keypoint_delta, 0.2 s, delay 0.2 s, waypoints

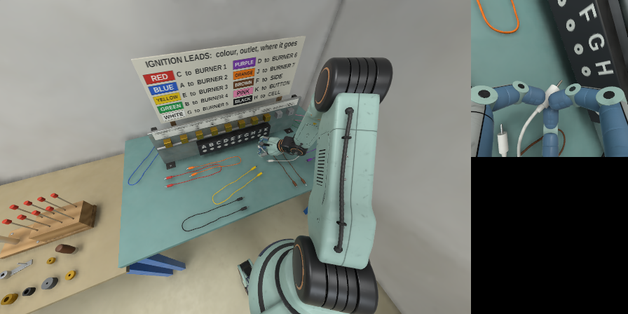R 138 645 579, -51 67 54, 49 -28 82, 7, tips 0 -14 133, 7 4 129, -11 8 133. Base. Camera 1547, 0 78 62, 100 0 0

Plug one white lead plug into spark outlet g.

R448504502543509525545515507t500506496i499500501m507490493 B500500500
